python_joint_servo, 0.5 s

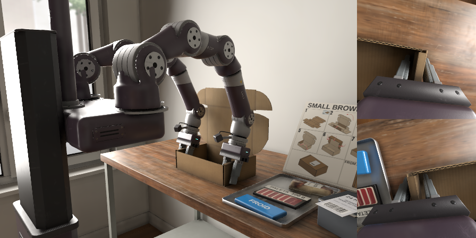R joints -7 64 23 67 4 45 4, 434 -135 23, -34 1 -94, 1 100 1, 34. L joints -8 71 10 73 3 46 5, 441 129 24, -35 1 -94, 1 100 0, 34. Torso joints 859. Base. Camera -329 -828 411, 61 78 -16, 78 -62 -3
right.servo_j([-0.115, 1.125, 0.401, 1.169, 0.071, 0.786, 0.062])
right.gripper.move(0.034)
left.servo_j([-0.134, 1.245, 0.176, 1.271, 0.054, 0.801, 0.082])
left.gripper.move(0.034)
torso.move(0.859)
base.move(0.000, 0.000, 0.000)

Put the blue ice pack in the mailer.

right.servo_j([-0.125, 0.710, 0.534, 1.513, 0.036, 0.488, 0.081])
right.gripper.move(0.060)
left.servo_j([-0.146, 0.843, 0.294, 1.649, 0.030, 0.454, 0.112])
left.gripper.move(0.038)
